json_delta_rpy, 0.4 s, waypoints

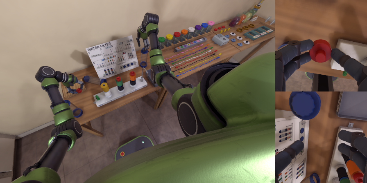R 746 -403 270, -2 1 -100, -98 -22 2, 54, tips 0 -36 145, 12 35 146, -12 34 146. L 662 186 154, 0 0 -100, 13 -99 0, 27, tips 0 23 145, 12 -20 146, -12 -22 146. Base. Camera 96 -31 831, 45 -23 -87, -45 -89 0

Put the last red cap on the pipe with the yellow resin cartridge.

{"right": {"position": {"x": 42.7, "y": -49.9, "z": -23.6}, "rotation": {"roll": -0.4, "pitch": -1.2, "yaw": -6.5}, "grip": 0.43, "thumb": {"thumb_x": 0.0, "thumb_y": -0.3, "thumb_z": 0.0}, "index": {"index_x": 0.0, "index_y": 0.2, "index_z": 0.0}, "middle": {"middle_x": 0.0, "middle_y": 0.9, "middle_z": 0.0}}, "left": {"position": {"x": -52.4, "y": -145.8, "z": 78.0}, "rotation": {"roll": -0.2, "pitch": -0.1, "yaw": 5.3}, "grip": 0.10, "thumb": {"thumb_x": 0.0, "thumb_y": -14.0, "thumb_z": -4.7}, "index": {"index_x": 0.0, "index_y": 10.3, "index_z": -3.2}, "middle": {"middle_x": 0.0, "middle_y": 12.5, "middle_z": -4.0}}, "base": {"forward": -0.1, "left": 0.0, "turn_left": 0.0}}
